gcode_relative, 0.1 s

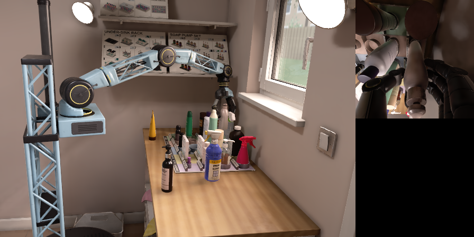R 960 106 203, -3 -21 -98, 98 -21 2, 45, tips 0 -33 176, 30 30 178, 0 35 178, -30 27 177. Camera -28 -1454 644, 38 89 -25, 92 -38 4

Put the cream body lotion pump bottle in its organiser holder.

G91 G1 X-0.2 Y-0.4 Z-6.9 A0.0 B0.0 C0.0 S30.4
